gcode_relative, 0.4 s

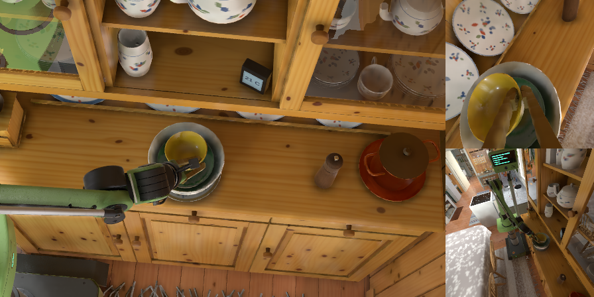R 650 338 151, 38 52 -77, 65 -74 -17, 3. Camera 687 -266 1727, 2 38 -92, 100 8 5

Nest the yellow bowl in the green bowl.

G91 G1 X-3.4 Y-1.6 Z-42.9 A0.1 B-0.3 C0.6 S0.2
